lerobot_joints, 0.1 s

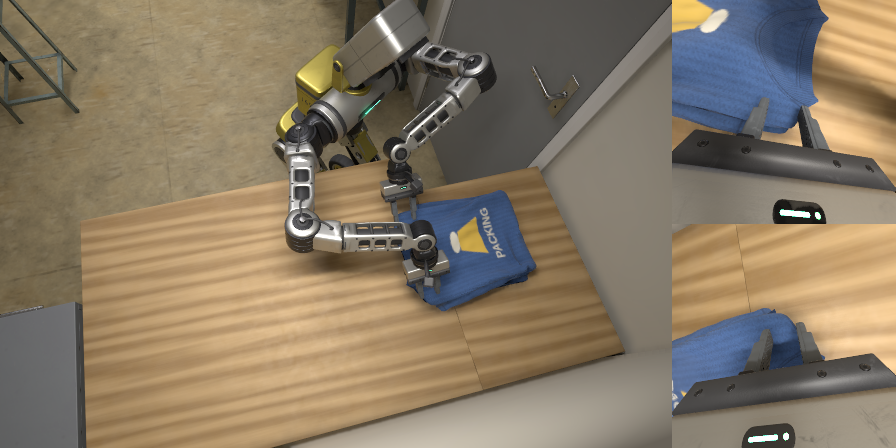R joints 110 49 -106 95 -106 76 83, 570 -285 67, 48 -18 -86, -54 -83 -13, 34. L joints 120 -5 -104 106 -107 62 87, 385 -156 68, 56 -32 -77, -55 -83 -6, 42. Torso joints 231. Base. Camera 537 -679 1223, -23 30 -93, 75 66 3
{"right_j1.pos": 109.6, "right_j2.pos": 49.1, "right_j3.pos": -105.5, "right_j4.pos": 95.0, "right_j5.pos": -106.0, "right_j6.pos": 75.8, "right_j7.pos": 82.7, "right_grip.pos": 31, "left_j1.pos": 120.3, "left_j2.pos": -4.9, "left_j3.pos": -104.0, "left_j4.pos": 106.0, "left_j5.pos": -107.2, "left_j6.pos": 61.7, "left_j7.pos": 86.6, "left_grip.pos": 38, "t1.pos": 230.9, "forward.pos": 0.0, "left.pos": 0.0, "turn_left.pos": 0.0}

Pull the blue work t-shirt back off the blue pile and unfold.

{"right_j1.pos": 109.1, "right_j2.pos": 49.3, "right_j3.pos": -105.6, "right_j4.pos": 95.4, "right_j5.pos": -106.4, "right_j6.pos": 75.2, "right_j7.pos": 82.9, "right_grip.pos": 31, "left_j1.pos": 120.1, "left_j2.pos": -5.0, "left_j3.pos": -104.6, "left_j4.pos": 106.5, "left_j5.pos": -108.4, "left_j6.pos": 61.7, "left_j7.pos": 87.4, "left_grip.pos": 35, "t1.pos": 230.9, "forward.pos": 0.0, "left.pos": 0.0, "turn_left.pos": 0.0}
